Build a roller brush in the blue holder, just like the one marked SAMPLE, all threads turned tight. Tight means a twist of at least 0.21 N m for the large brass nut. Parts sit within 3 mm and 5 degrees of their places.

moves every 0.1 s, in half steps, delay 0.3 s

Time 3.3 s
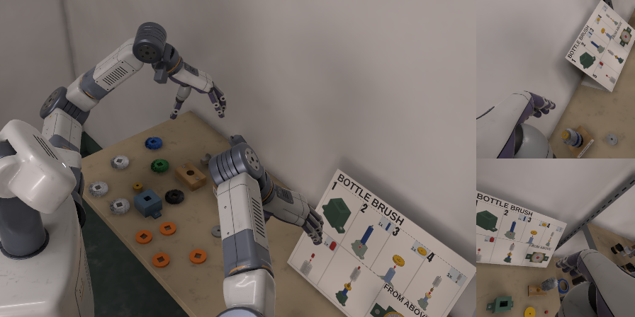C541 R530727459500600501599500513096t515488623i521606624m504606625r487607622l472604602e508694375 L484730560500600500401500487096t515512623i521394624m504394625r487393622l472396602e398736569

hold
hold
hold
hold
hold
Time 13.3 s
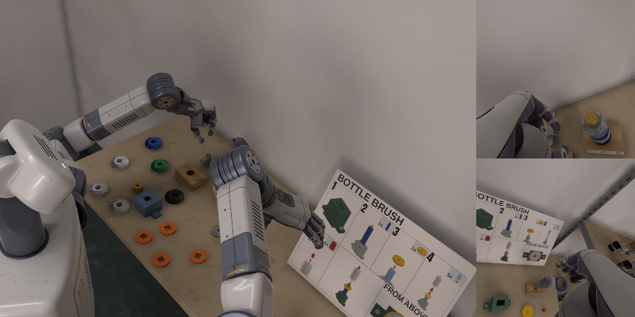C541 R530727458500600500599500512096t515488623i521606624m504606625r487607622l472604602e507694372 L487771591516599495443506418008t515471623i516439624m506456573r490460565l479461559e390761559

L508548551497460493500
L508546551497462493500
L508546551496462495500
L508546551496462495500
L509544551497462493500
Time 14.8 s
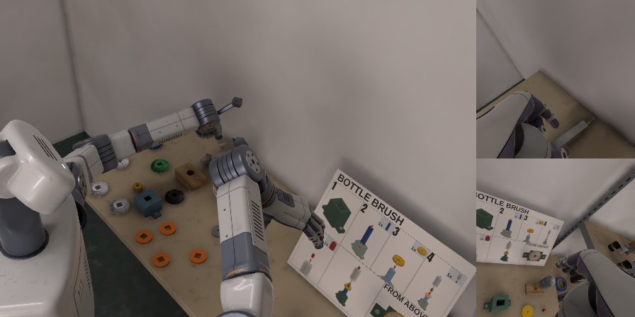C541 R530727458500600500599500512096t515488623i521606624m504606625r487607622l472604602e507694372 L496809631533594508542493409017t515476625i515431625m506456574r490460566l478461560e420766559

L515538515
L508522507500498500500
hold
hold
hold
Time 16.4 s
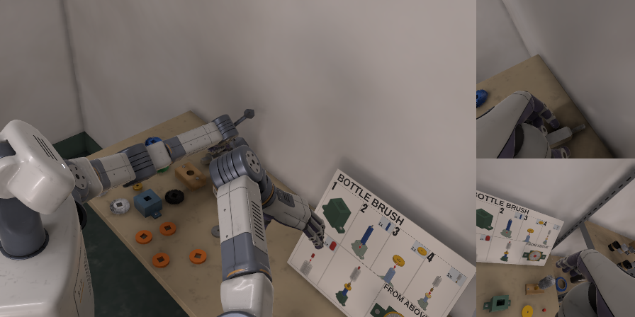C541 R530727458500600500599500512096t515488623i521606624m504606625r487607622l472604602e507694372 L502826639531594513555493417017t515476625i515431625m506456574r490460566l478461560e441767554

Lt500493500i500503501
hold
L500504500i500504500
Lt500495500i500507500
Lt500499500
Li500506500
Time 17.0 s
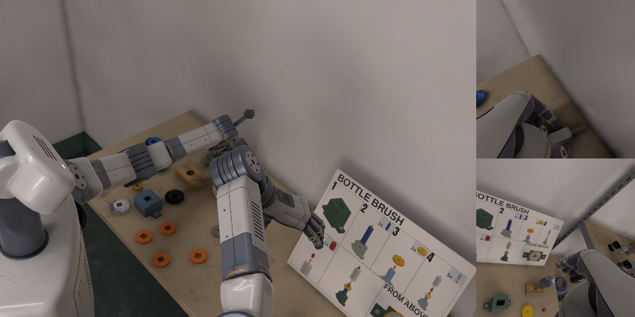C541 R530727458500600500599500512096t515488623i521606624m504606625r487607622l472604602e507694372 L502826639531594513555494417011t515470625i515432626m506456574r490460566l478461560e442767554

Li501508499
Lt500501500i501507500
Lt500498499i500503499
Lt501492498i501505498r500500499l501500499
Lt501487496i501509496m500500497r500500497l501500497
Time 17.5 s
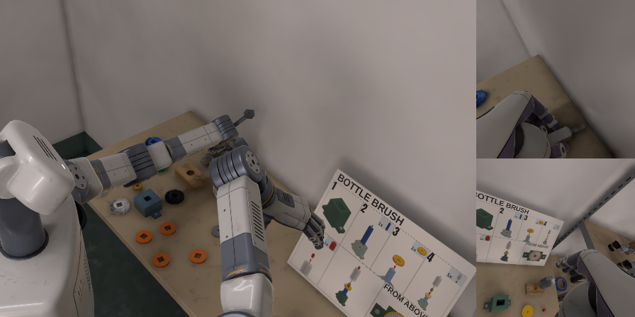C541 R530727458500600500599500512096t515488623i521606624m504606625r487607622l472604602e507694372 L502826639531594513555494417006t515469625i515439626m506456574r490460566l478461560e442767554

Lt501486496i502511496
Lm500500497r500500497l501500497
Lt501488497i502512496m500500497r500500497l501500497
Lm500500497
Lm500500497r500500497l500500498
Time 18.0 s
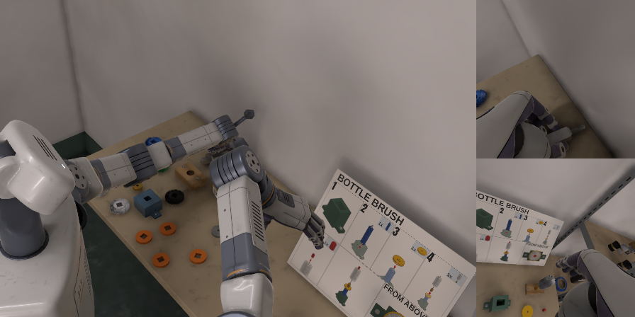C541 R530727458500600500599500512096t515488623i521606624m504606625r487607622l472604602e507694372 L502826639531594513555494417004t515468624i516441626m507456572r490460563l479461557e442767554

Lm500500497r500499497l500500498
hold
L499496498m500500497r500499498l500499498
L499486498
L497474497t501490497i502510497m500500497r499499498
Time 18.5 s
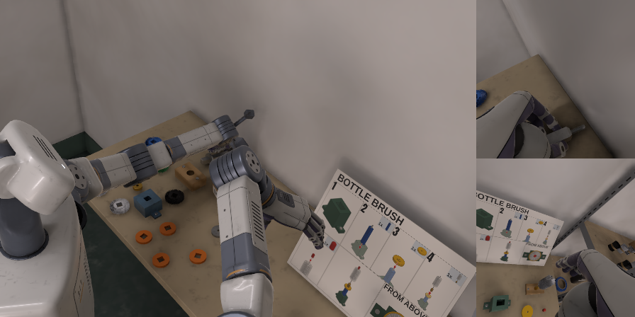C541 R530727458500600500599500512096t515488623i521606624m504606625r487607622l472604602e507694372 L502826639531594513555494417004t515468624i516442626m507456568r490460559l479461554e442767554

L494466496t501494498i501506498m500499498l500499499
L488464492t501495499i501505498m500499500r500499500l500499500
L487466490t501494499i501507498m500500501r500499501l500499501
L485468491503500501500t501492498i501508497
L486470489t501491497i501509497r500499500l500499500
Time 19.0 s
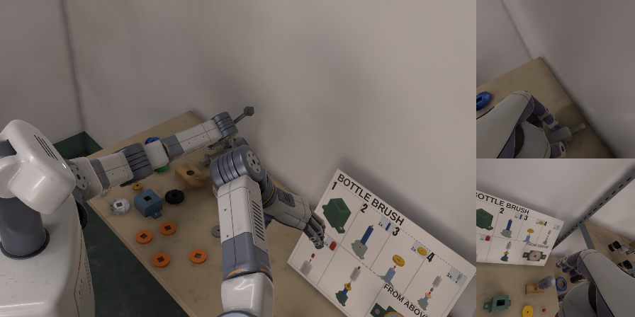C541 R530727458500600500599500512096t515488623i521606624m504606625r487607622l472604602e507694372 L501821638531594513555493417005t515468624i516441626m507455564r490459557l478459552e437768555

L484470488503502503500t501490497i501510497m500500499r500499499
L481470487503502503500t502489497i502511497l500500499e462492513
L480472485503500503500t502488497m500499498r500500499
L478472486503500503500i502511496
L481472487503502503500
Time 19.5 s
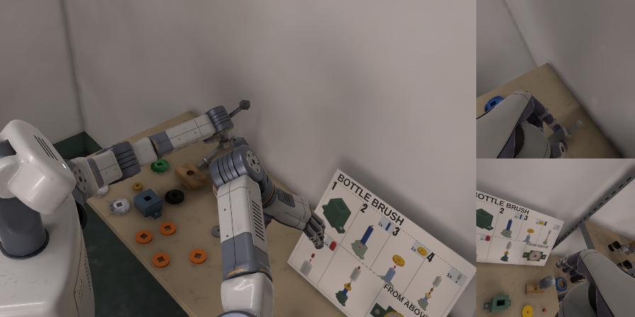C541 R530727458500600500599500512096t515488623i521606624m504606625r487607622l472604602e507694372 L497813635530594515554496416004t515468624i516441625m507456564r490457557l478458552e427768558

L481472487503502503500
L481472487503500503500
L481472487503500503500
L481470487503500503500
L481470487503502503500
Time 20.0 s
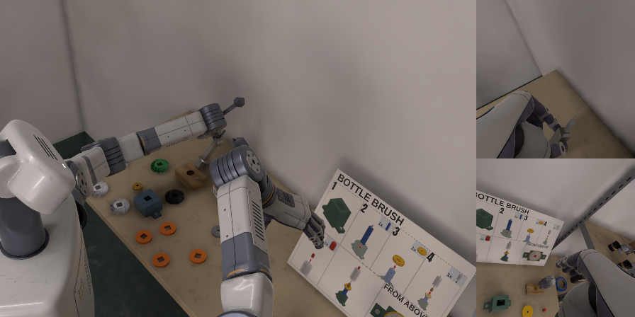C541 R530727458500600500599500512096t515488623i521606624m504606625r487607622l472604602e507694372 L492807632528594518554500416005t515468624i517442625m507455563r490457556l478459552e420766559

L484468488503502503500
L486466489
L486466489501500502500
L487468490
L490470493
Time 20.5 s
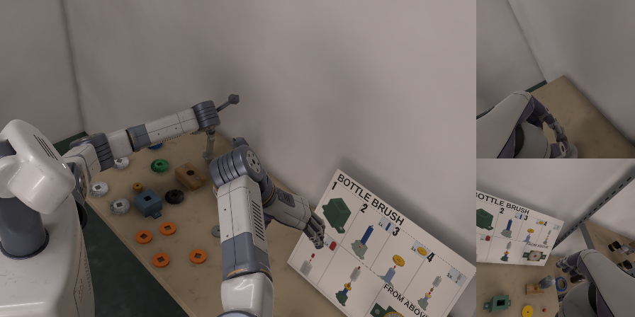C541 R530727458500600500599500512096t515488623i521606624m504606625r487607622l472604602e507694372 L487800629525594521553505415005t515468624i517442625m507455563r490457556l478459552e413764561

L494474496
hold
L500494500
hold
hold
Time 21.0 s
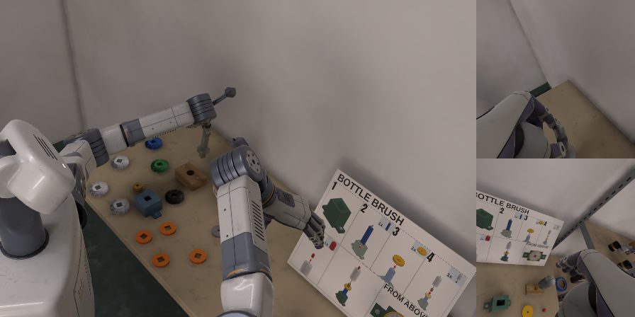C541 R530727458500600500599500512096t515488623i521606624m504606625r487607622l472604602e507694372 L484792627525594522553505415005t515468624i517442625m507455563r490457556l478459552e410762562

L496484495t503488496l501500499e494490505
L491470491500504500500e485486505
L486466482499516498500e462492499
L480470476498530496500e446504491
L473474468498536496500e435518481
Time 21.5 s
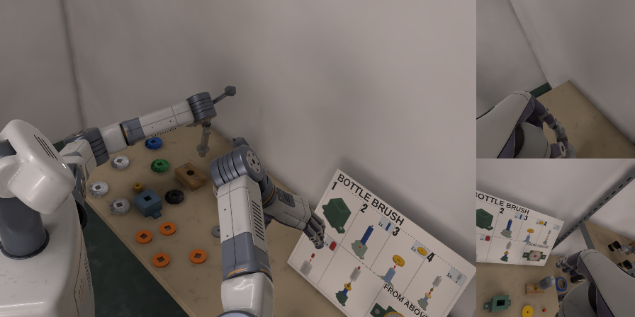C541 R530727458500600500599500512096t515488623i521606624m504606625r487607622l472604602e507694372 L484791627525594522553505416005t515468624i517442625m507455563r490457556l478459551e410761562

L466476463498538496500e435528472
L462482458498538496500e436534465
L460486454498538496500e438536460
L457490453498536496500e441534456
L457494453498536496500e442530454
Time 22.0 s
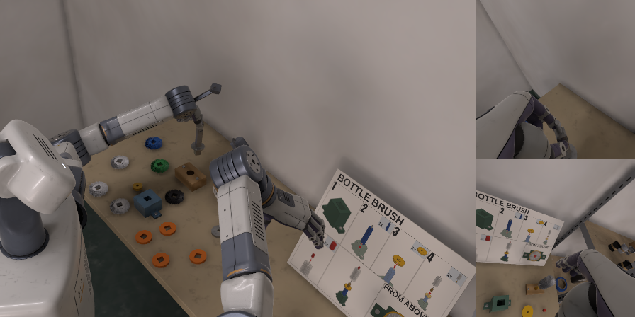C541 R530727458500600500599500512096t515488623i521606624m504606625r487607622l472604602e507694372 L478784620532594513531503405005t516468624i517442625m507455563r490457556l478459551e396763559

L459496453498536496500
L459498453498538496500
L459500453498538496500
L459502453498538496500
L459504453498538496500
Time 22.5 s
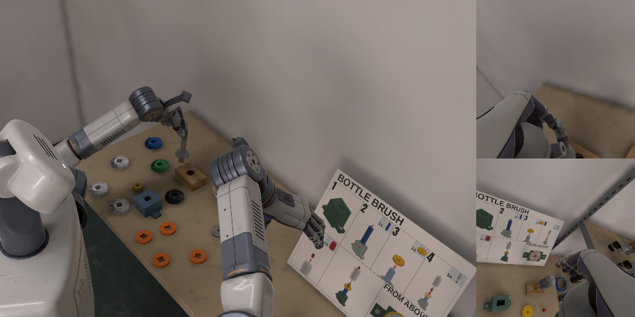C541 R530727458500600500599500512096t515488623i521606624m504606625r487607622l472604602e507694372 L466782606537593499494502400005t516468624i517442625m507455563r490457556l478459551e378773545

L459506453498538496500
L460508454498538496500
L460508454498538496500
L461510456498538496500e463496462
L463512457498538496500
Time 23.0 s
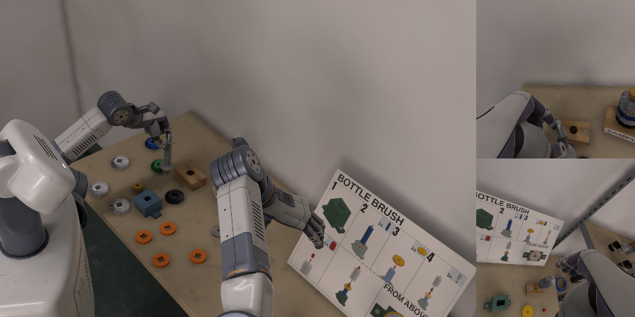C541 R530727458500600500599500512096t515488623i521606624m504606625r487607622l472604602e507694372 L457783594538592487464502407004t516468624i517442625m507455563r490457556l478459551e368776535

L468514464497536497500
L473516468497534497500
L478518475499526498500
L482520480499514498500
L490512487
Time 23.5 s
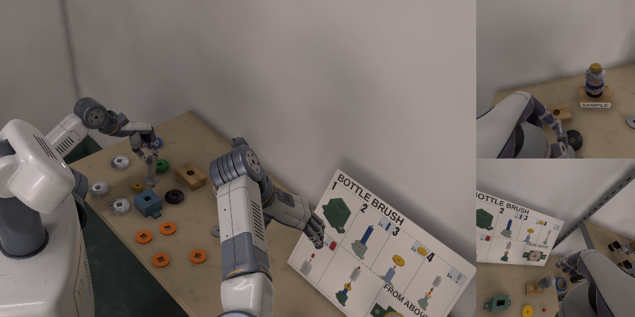C541 R530727458500600500599500512096t515488623i521606624m504606625r487607622l472604602e507694372 L447786583534590474435502424004t516468624i517442625m507455563r490457556l478459551e360776525

L496504495500502500500
hold
hold
L501502502498502496500
L502504504498504495500
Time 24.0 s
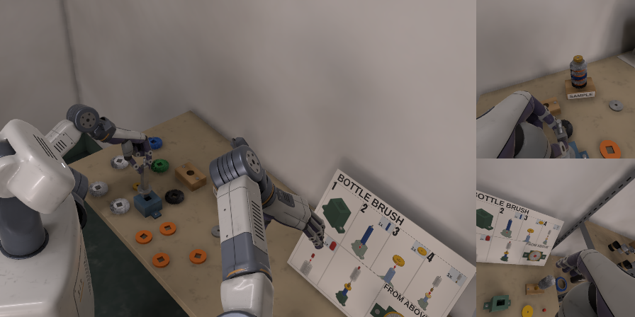C541 R530727458500600500599500512096t515488623i521606624m504606625r487607622l472604602e507694372 L443790578531590469426503433004t516468624i517442625m507455563r490457556l478459551e358777521

L502504504498504495500
L502502504498504495500
L501502502
hold
hold
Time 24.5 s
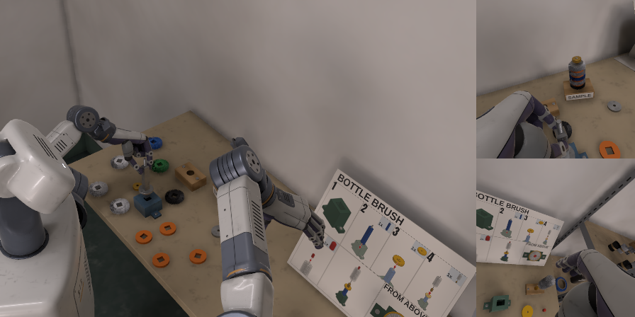C541 R530727458500600500599500512096t515488623i521606624m504606625r487607622l472604602e507694372 L443791579533589467424504435004t516468624i517442625m507455563r490457556l478459551e359778521

hold
L500496500
L502496499
L501498497
L501504497
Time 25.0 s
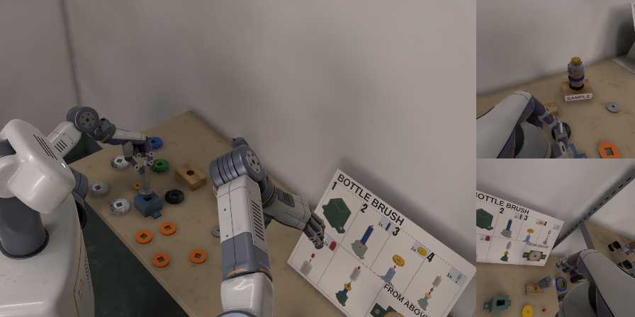C541 R530727458500600500599500512096t515488623i521606624m504606625r487607622l472604602e507694372 L444792579534588466423505436004t516468624i517442625m507455563r490457556l478459551e359778521

L499506498
L498506501
L498508501
L498510501
L496510502
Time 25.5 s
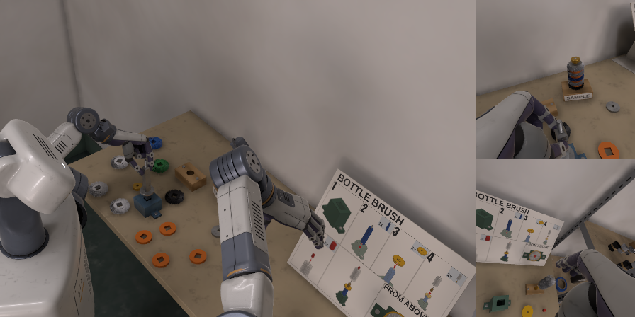C541 R530727458500600500599500512096t515488623i521606624m504606625r487607622l472604602e507694372 L444792579534588466424505436004t516468624i517442625m507455563r490457556l478459551e359779521

L496508500
L496508500
L498508501
L498510501
L500510500
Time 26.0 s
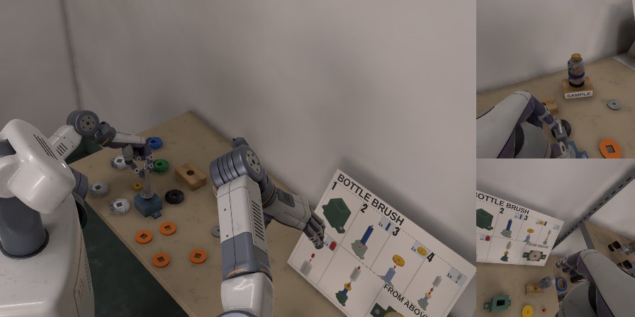C541 R530727458500600500599500512096t515488623i521606624m504606625r487607622l472604602e507694372 L443795579534588466424505436004t516468624i517442625m507455563r490457556l478459551e359780519

L500508500t501488496
L500508500
hold
L500502500
hold
